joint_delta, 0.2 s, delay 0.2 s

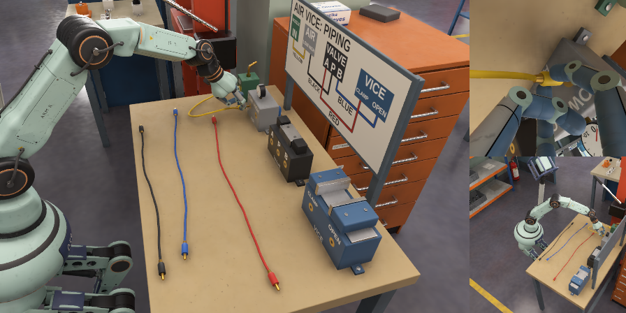R joints -25 30 76 -31 37 45, 656 233 56, 54 -2 -84, 84 -2 54, 19, tips 0 28 100, 14 3 143, -11 1 142. Torso joints 106. Base. Camera 342 -771 711, 22 73 -64, 96 -28 1

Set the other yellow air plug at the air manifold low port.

R503508484508505489485t500500500i486497493m514499492 B500500500
